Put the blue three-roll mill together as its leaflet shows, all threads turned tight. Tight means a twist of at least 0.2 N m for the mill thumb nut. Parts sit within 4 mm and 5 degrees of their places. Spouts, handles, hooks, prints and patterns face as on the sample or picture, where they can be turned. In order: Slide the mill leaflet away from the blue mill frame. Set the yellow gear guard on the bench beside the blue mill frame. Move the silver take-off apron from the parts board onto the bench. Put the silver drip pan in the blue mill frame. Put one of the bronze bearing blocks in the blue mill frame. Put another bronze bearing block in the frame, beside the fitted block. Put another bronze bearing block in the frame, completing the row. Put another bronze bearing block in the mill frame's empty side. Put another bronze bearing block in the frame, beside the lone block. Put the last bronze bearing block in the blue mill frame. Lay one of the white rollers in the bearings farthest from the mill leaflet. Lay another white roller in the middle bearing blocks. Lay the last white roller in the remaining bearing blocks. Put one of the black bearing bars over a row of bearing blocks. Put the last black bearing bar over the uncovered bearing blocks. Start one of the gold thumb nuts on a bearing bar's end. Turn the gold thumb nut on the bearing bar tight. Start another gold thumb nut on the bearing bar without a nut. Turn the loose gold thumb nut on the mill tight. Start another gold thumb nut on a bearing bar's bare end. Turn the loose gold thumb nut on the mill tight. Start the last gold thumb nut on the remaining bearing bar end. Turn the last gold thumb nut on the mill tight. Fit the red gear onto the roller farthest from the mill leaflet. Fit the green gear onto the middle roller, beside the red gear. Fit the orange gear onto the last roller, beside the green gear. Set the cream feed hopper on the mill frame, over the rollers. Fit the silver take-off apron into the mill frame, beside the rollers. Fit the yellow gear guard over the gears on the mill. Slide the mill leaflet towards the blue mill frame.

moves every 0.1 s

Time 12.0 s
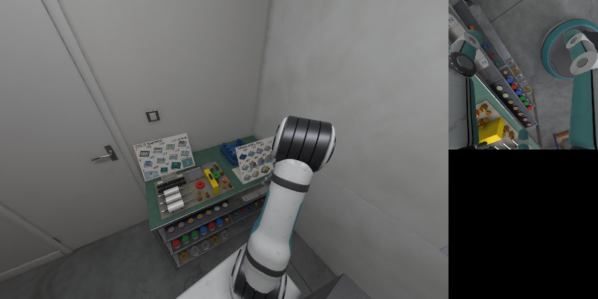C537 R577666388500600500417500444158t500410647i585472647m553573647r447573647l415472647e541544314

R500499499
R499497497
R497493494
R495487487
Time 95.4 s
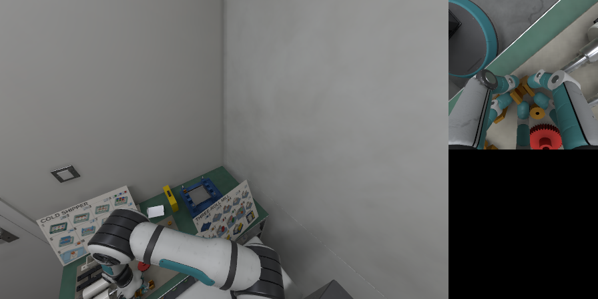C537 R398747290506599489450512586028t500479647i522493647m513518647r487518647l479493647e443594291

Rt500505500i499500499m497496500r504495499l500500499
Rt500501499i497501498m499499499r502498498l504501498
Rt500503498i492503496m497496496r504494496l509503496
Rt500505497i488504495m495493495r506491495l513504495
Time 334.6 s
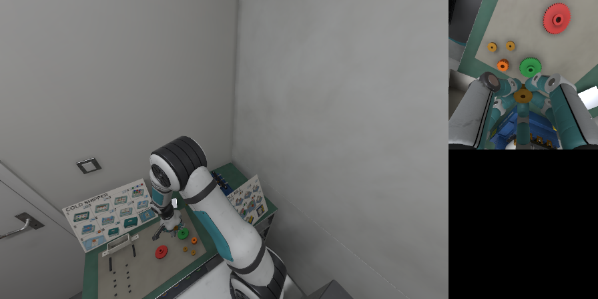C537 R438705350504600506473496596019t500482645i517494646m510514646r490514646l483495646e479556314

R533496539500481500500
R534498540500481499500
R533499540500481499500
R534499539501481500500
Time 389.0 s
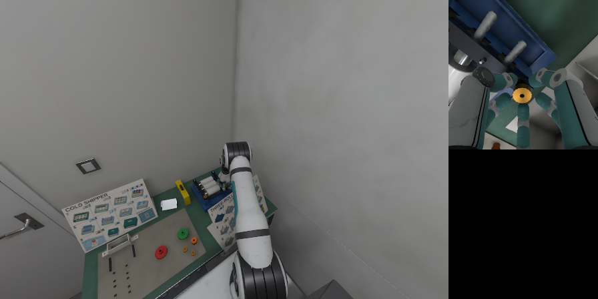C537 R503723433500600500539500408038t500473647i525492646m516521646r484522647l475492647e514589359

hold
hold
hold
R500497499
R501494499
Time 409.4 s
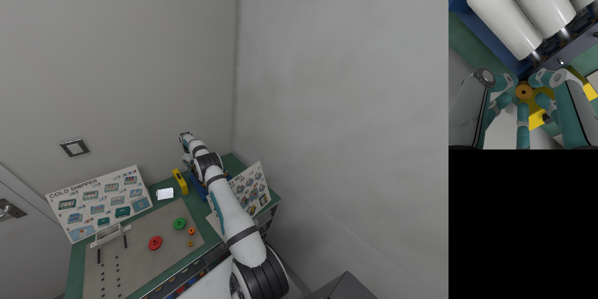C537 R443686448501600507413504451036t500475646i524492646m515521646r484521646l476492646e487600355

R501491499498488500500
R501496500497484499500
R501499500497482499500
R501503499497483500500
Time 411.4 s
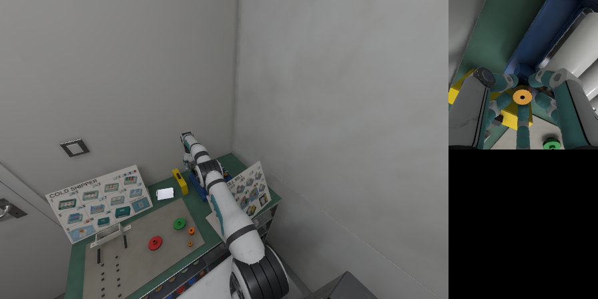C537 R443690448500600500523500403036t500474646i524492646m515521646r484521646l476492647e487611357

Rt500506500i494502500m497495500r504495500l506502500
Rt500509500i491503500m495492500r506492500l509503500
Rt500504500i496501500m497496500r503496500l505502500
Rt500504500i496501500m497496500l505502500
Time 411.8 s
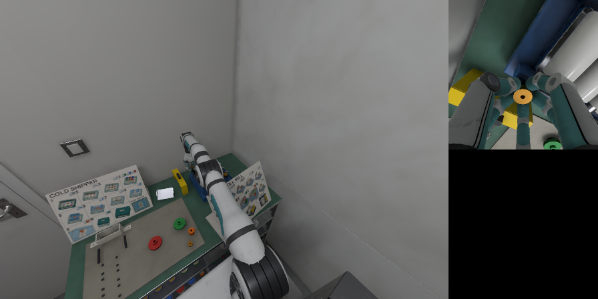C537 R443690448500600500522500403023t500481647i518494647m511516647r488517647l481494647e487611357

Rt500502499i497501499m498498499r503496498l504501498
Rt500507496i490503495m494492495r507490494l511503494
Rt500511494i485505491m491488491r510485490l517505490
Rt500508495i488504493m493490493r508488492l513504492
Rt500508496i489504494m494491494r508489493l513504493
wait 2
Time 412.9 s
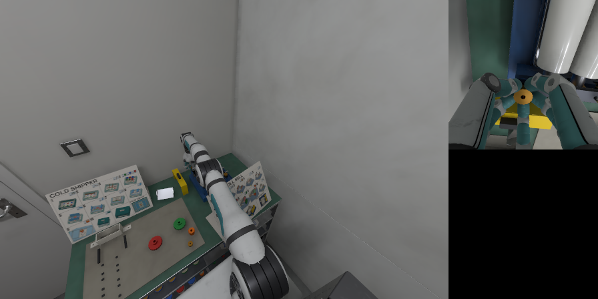C537 R443690448500600500470500405020t500483646i517494646m511514646r489516646l483495646e487611357

R502498499500552500500l518504489
R502498499500552500500m489487491
R502498499500552500500i484507490
R502498499501552500500
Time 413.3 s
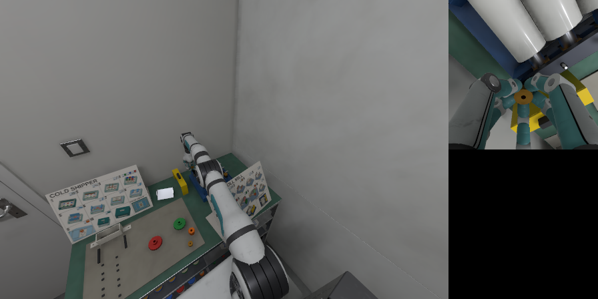C537 R443690448500600500411500455019t500483645i517494646m511514646r489515646l483495646e487611357

R502498499501552500500
R501498499500551500500
R501498500500551501500l517503490
R502498500501552500500
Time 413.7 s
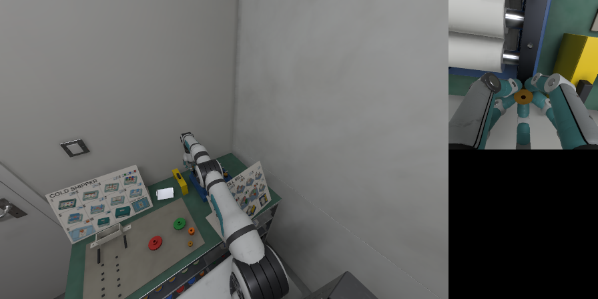C537 R442690448500600500405500531019t500483646i517494646m511514646r489515646l483495646e487611357

R502498500501552500500
R502498500500552500500
R502498500500552500500
R502498500501552500500
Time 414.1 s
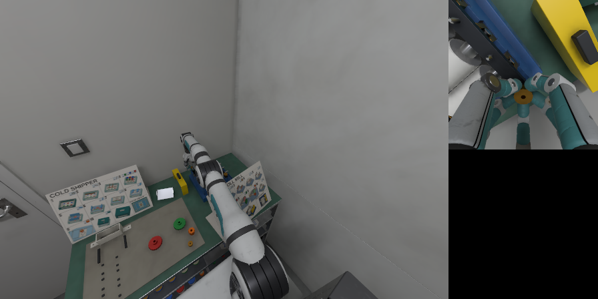C537 R442690448500600500456501590019t500483646i517494646m511514646r489515646l483495646e487612357

R502498500501552500500
R502498500500552500500
R503498500500552500500i485508490m489489491l517503490
R503498499501551500500
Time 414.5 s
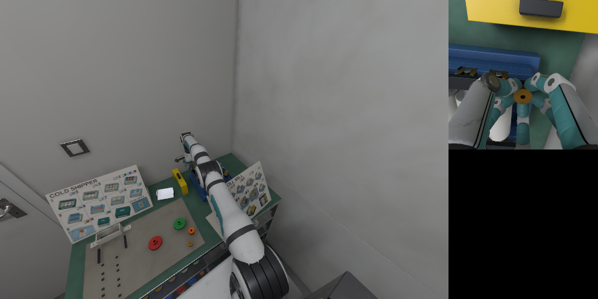C537 R442690448500600499534500594019t500483646i517494646m511513646r489515646l483494646e487612358

R503498499501551500500
R503498499501552500500
R503498499500552500500
R502498499500552500500
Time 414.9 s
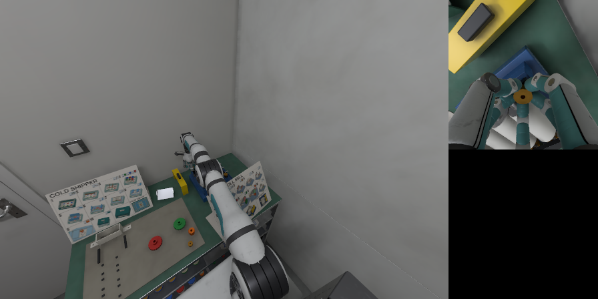C537 R443690448500600500586500551019t500483646i517494646m510514646r489514646l483494646e487611357

R502498499501552500500
R502498499501552500500
R502498499500552500500
R502498499500552500500
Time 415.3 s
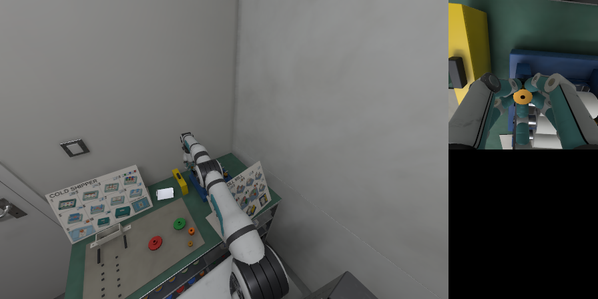C537 R442690448500600500593500464019t500483646i516494645m510514645r488514646l483494646e487612357

R502498499501551500500i486507491m491489492r511487491l517504491
R502498499501538500500t500505497i493503496m496494496r505494496l508502496
R502498499500517500500t500499500i500499500m500499500r501500500l501500500
Ri501500500m500501500r499500500l500499500
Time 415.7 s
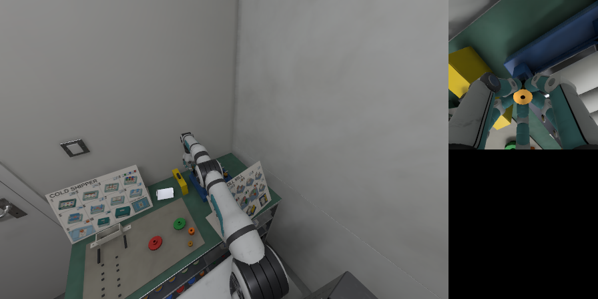C537 R443690448500600500561500421021t500482646i517494646m510514646r488515646l482494647e487612357

Rt500499500i501500500m500501500l500499500
Rm500501499r500500499l500499499
Rt500499500i501500500m501501499r500501499l499499499
Rt500494500i505499500m503504500r498504499l496498499
Ri506498500m504505500r497505499l495498499
Rm503504501r498504500l496499500
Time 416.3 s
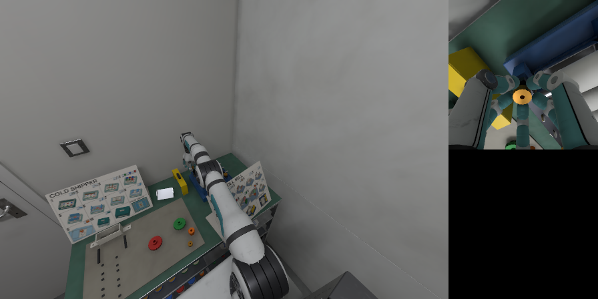C537 R443690448501600500561500421031t500476646i521493646m513518645r485519646l478492646e487612357

Ri503499501m502503501
R501499498
Rt500499501i501500501r500500501
R501498498500486501500
R501498498500465501500
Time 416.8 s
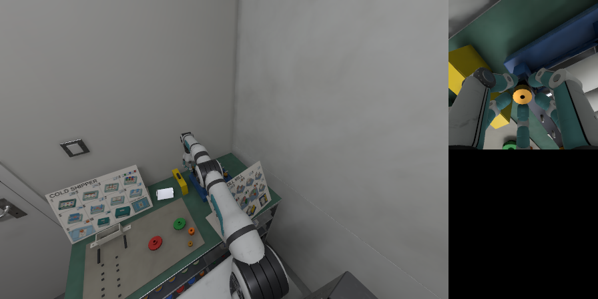C537 R443690448500600500568500427036t500474647i525492647m515521646r484521647l475492646e487611357

R502498499500453500500
R501499499500449500500
R501499499500448500500
R501499498500448500500
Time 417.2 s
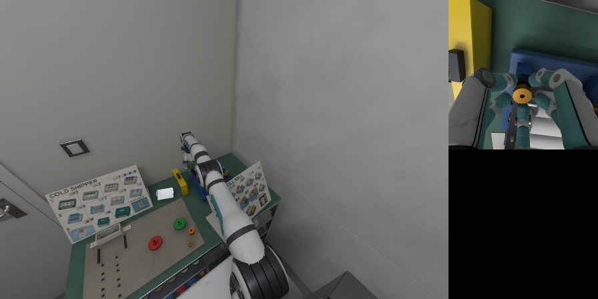C537 R443690448500600500600500494036t500474647i525492647m515521646r484521647l475492646e487612357

R501499498500449500500
R501498499500449500500
R502498499500448500500
R502499498500448500500
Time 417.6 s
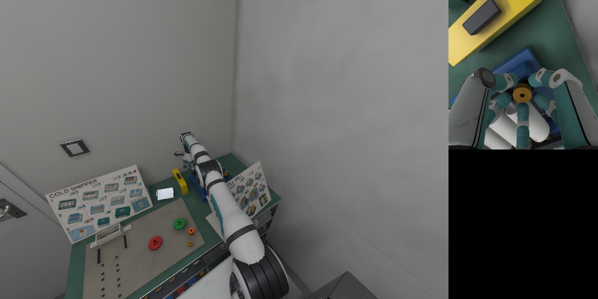C537 R443690448500600500574500567036t500474647i525492647m515521646r484521647l475492646e487611357

R501499498500448500500
R501499499500448500500
R501499499500449500500
R502499498500449500500
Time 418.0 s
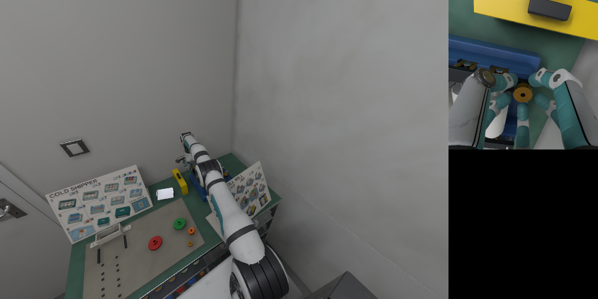C537 R443690448500600501504499600036t500474647i525492647m515521646r484521647l475492646e487611357

R502499498500448500500
R501499499500448500500
R501499499500449500500
R501499499500449500500
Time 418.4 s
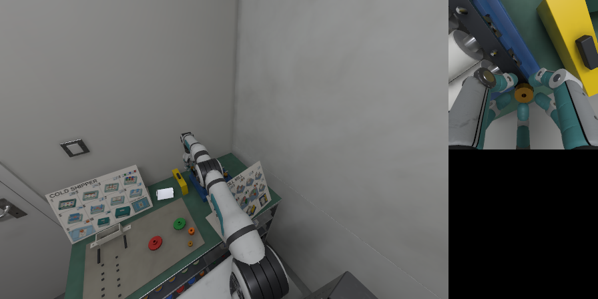C537 R443690448500600500432500573036t500474647i525492647m515521646r484521647l475492646e487610357

R501498499500448500500
R501499498500448500500
R502499498500448499500
R502499498500448499500
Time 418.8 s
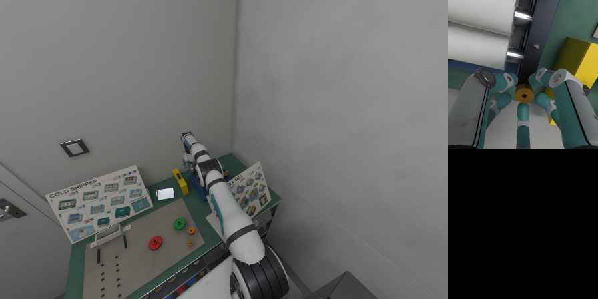C537 R443690448500600500400500502036t500474647i525492647m515521646r484521647l475492646e487610357

R501499499500449500500
R501499499500449500500
R501499498500448500500
R501499498500448500500
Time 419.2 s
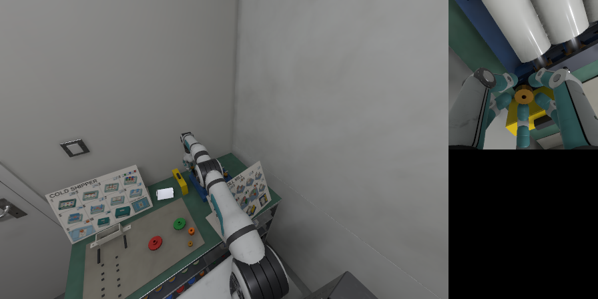C537 R443690448500600500429500430036t500474647i525492647m515521646r484521647l475492646e487610357

R501499499500448500500
R501499499500449500500
R501499499500449500500
R501499499500455500500
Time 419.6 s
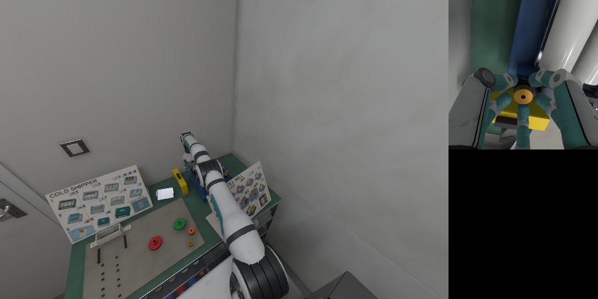C537 R443690448500600500500500400036t500474647i525492647m515521646r484521647l475492646e487611357

R502500498500474500500
hold
hold
Rt500504500i497501500m499498501r502498500l502501501
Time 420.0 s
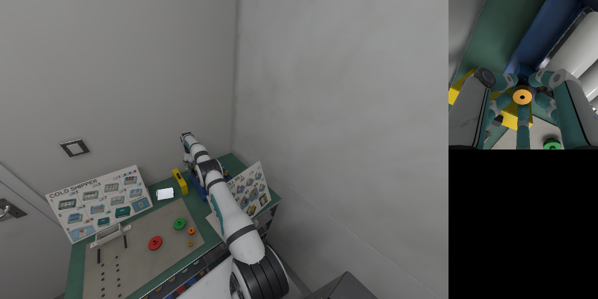C537 R443690448500600500523500403036t500474647i525492647m515521646r484521647l475492646e487611357

Rt500506500i495502500m497495501r504495500l505502501
Rt500506500i495502500m495493500l508503500
Rt500506499i494502499m496495499r503495499l506502499
Rt500506499i494502499m497495499r504495499l506502499
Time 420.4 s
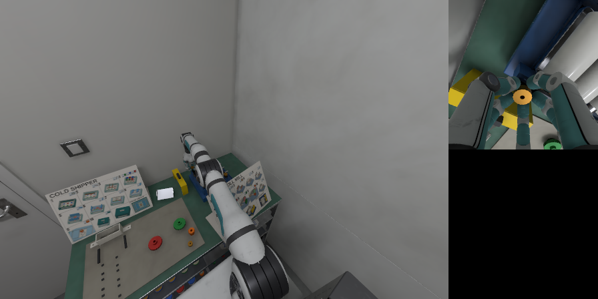C537 R443690448500600500522500403024t500480647i520494647m511516647r488517647l481494647e487611357

Rt500502498i497501498m498497498r502497498l504501498
Rt500506496i492502495m494491494r506492495l510503494
Rt500511494i487504492m489486490r509487491l516505490
R501498499i489504494m490488492r508488493l515505492
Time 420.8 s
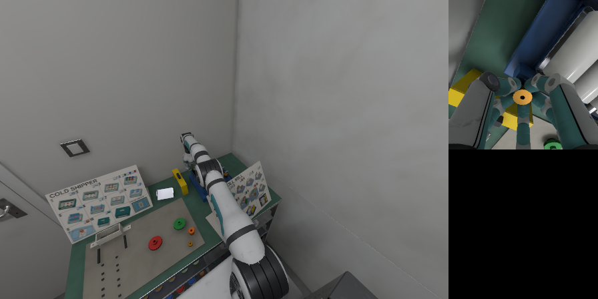C537 R443691448500600500522500403021t500482646i516495645m511514646r489515646l482494646e487611357

Rt500509496i491503495m492490493r507490494l512505493
Rt500508496i492503496l512505494
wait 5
R501497498
hold
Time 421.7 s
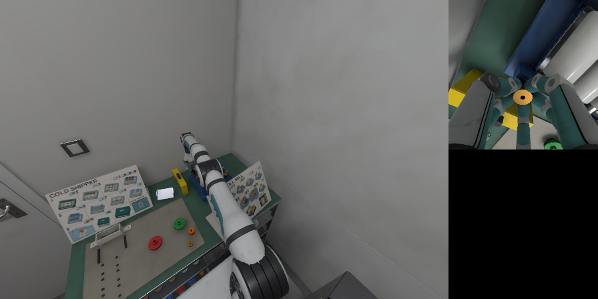C537 R443690448500600500522500402021t500482646i516495645m511515646r489515646l482494646e487611357

hold
R501497498500522500500
R501497499500544500500
R501497499500550500500t500509495i491503494m490489492r506488493l513505492
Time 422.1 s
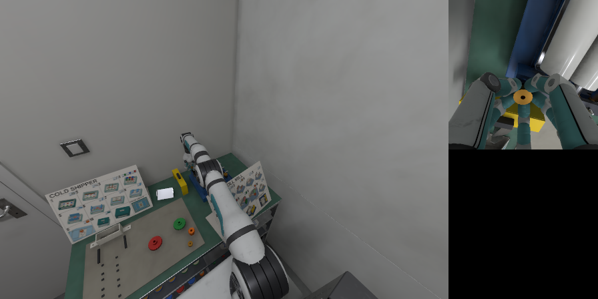C537 R443690448500600500489500401021t500482646i516495645m511514646r490516646l482495646e487611357

R501497498501551500500t500511494i488504493m488487490r507486491l515505491
R501497499501552500500t500512493i486505492m487485489r508484490l517505490
R501497499500552501500t500512494
R501497499500552501500
